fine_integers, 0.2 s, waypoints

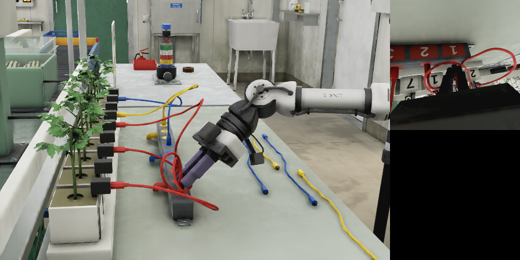R 926 137 69, 76 8 -65, -10 99 0, 11. Base. Camera 1233 958 432, -35 -89 -29, -93 36 2
92597,13750,6891,-1183,22727,574,1103,0,0,0

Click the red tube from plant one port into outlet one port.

92608,13687,6644,-1180,22777,552,14,-5,-2,-1
